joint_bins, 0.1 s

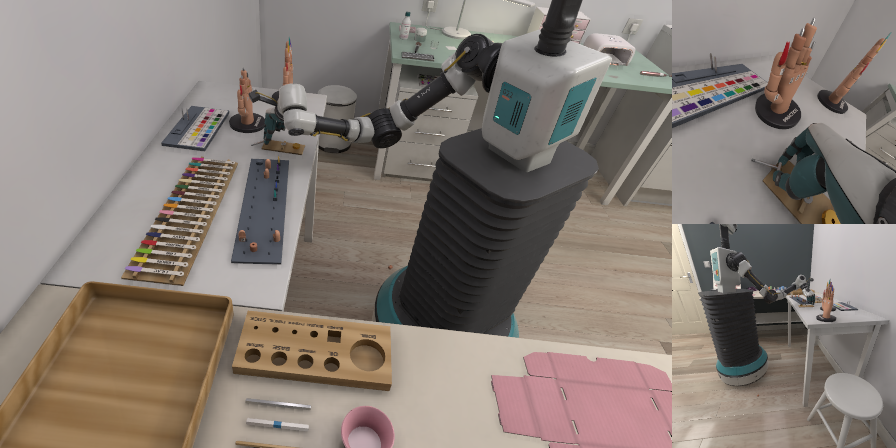R joints 34 27 81 -16 -102 100, 510 -533 807, 26 -9 -96, -34 -94 0, 1, tips 15 36 124, 16 60 125, 7 44 63, -10 42 56, -22 42 51. Torso joints 246. Base. Camera 996 559 1516, -44 -60 -66, -85 53 8

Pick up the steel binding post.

129 129 129 128 126 127 0 128 128 128 128 128 128 128 128 128 128 128 128 128 128 128 128 128 128 128
